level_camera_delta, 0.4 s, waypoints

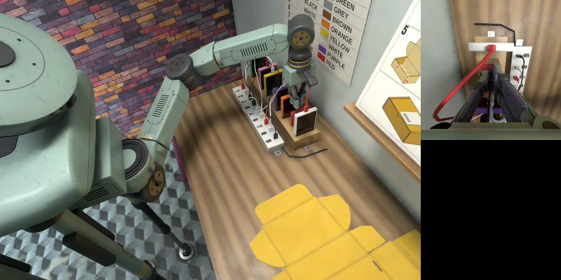R 167 638 665, 1 100 -2, -96 0 -30, 8. Base. Camera 798, -16 75 64, 98 20 0

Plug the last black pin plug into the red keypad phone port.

R500512500500500500499 B500500500
